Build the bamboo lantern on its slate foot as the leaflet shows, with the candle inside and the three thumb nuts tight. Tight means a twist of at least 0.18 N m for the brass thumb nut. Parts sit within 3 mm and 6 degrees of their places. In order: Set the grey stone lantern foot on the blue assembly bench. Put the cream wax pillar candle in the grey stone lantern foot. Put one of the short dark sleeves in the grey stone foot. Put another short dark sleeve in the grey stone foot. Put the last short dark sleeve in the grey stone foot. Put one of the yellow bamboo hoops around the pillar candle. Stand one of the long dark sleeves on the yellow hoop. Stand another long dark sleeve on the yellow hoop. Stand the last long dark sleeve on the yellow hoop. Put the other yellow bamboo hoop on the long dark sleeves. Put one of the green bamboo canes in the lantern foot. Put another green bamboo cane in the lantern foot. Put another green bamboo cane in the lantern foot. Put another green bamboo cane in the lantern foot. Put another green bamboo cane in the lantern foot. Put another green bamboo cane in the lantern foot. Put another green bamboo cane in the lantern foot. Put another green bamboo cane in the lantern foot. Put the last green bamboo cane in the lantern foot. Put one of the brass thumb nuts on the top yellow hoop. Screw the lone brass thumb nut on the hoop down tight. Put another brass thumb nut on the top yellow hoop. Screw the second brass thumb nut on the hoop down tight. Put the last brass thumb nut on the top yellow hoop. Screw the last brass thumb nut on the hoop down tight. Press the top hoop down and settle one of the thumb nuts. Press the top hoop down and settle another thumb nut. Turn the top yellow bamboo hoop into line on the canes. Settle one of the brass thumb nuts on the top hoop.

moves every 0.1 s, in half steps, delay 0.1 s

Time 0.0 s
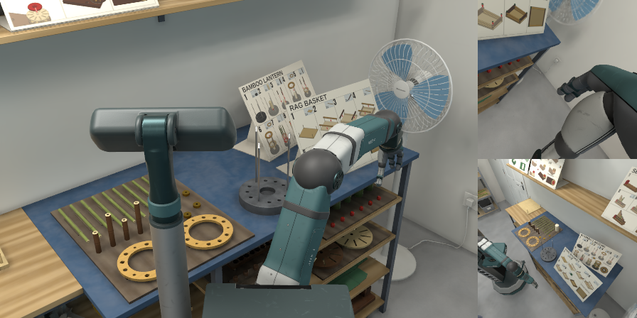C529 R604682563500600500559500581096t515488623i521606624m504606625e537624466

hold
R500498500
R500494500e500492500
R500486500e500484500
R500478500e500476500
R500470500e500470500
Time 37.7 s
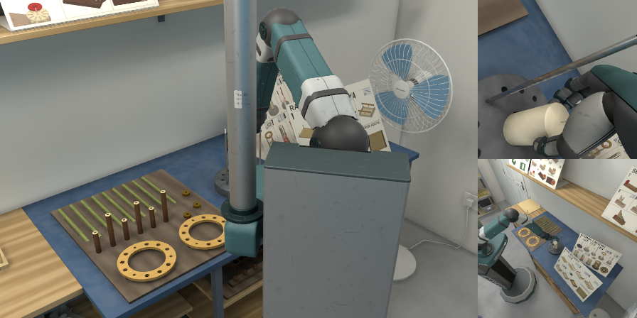C529 R496698616520597517437500578042t516516624i524574626m506574625e522571544

R500508498
hold
hold
R500502500t501516498i499492499m500492498
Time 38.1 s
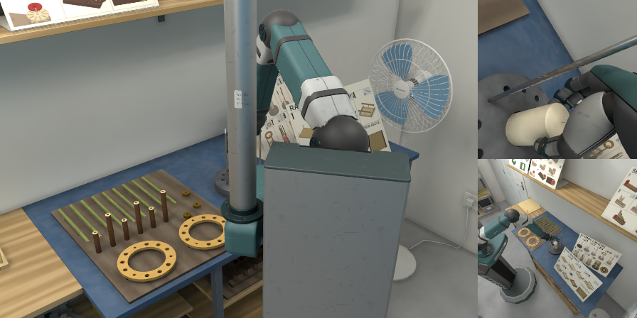C529 R496699616520597517437500578042t515516624i524574625m506574625e522572544

Rt500504500i500498500m500498500
Rt500498500i500502500m500501500
R502502498t500497500i500504500m500503500
Rt501494500i500507500m500507500
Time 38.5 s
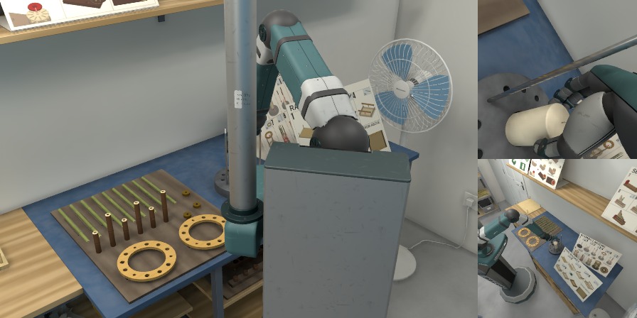C529 R496699616520597517437500578046t514514624i524575626m506575626e522572544

Rt501491500i500511500m500512500
Rt501495500i500508500m500511499
Rt500498500i500504500m500505500
Rm500500499
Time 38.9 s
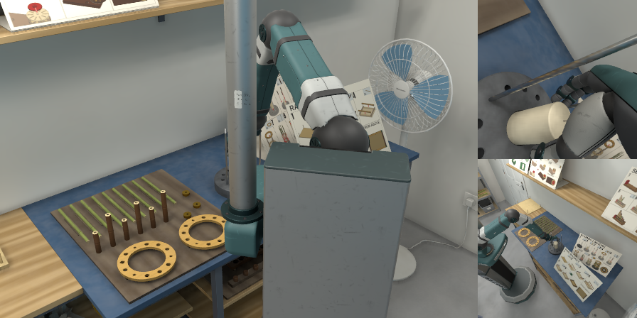C529 R496699616520597516437500578064t515507625i524586626m506587625e522572544

Rt500501500m500498500
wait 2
R500482500
R500460500
R500436500
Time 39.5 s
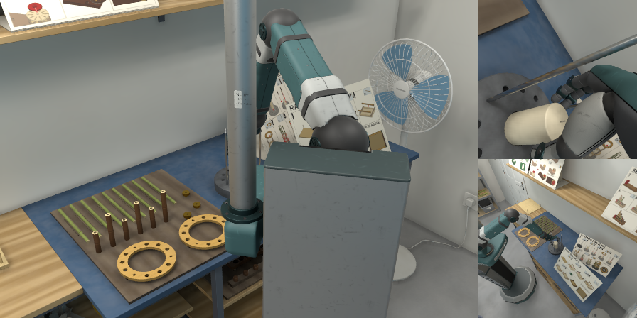C529 R496697616520597517437500578062t515508625i524586626m506586625e522571544

R498422496i500501500
R483416485498498502500t500506500i500498500m500497500
R466426468496498504500t500503500i500497500m500496500
R446454451496496506500
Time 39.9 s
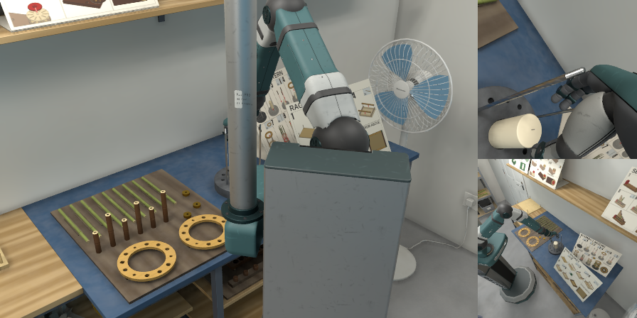C529 R494681614519597516437499577059t515511625i524585626m506584625e524560537

R429484435494492506500t500503500i500499500
R421502430494492506500t500511499i500496499m500495499
R419504428494492508500t500504500i500496500m500496500
R418502426494492508500i500495500
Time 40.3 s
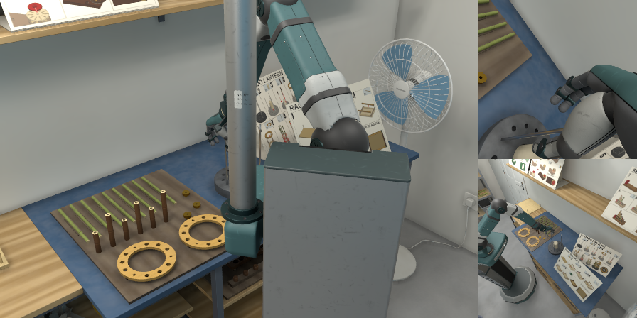C529 R479677600514598514433499574048t515517624i524581625m506580625e519554530

R418502426492490506500t500502500i500498500m500498500
R416504426492490506500t500501500i500496500m500497500
R416502426492490506500t500506499
R416502426492490506500t500502500i500496500m500496500
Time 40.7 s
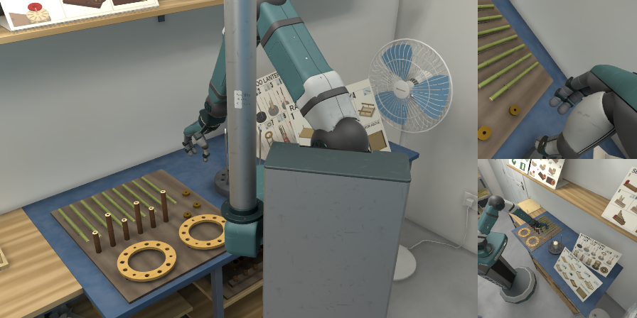C529 R462678585508599510428499569043t515519624i524577625m506576625e512553524

R418502426492490506500t500506500
R418502426492490506500t500502500i500496500m500496500
R416504424492490506500t500505499
R418512426492490506500t500501500i500496500m500496500
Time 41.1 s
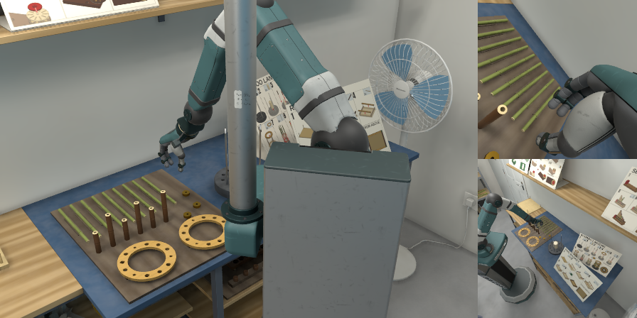C529 R445678570504600505423499564034t515523624i524573625m506572625e504553517

R423520430492492504500t500505499i500497499m500498499
R441538447494494504500t500500501i500497500m500497500
R462554464496496502500t500505499i500496499m500497499
R481552481498498502500t500499501i500499501m500499501
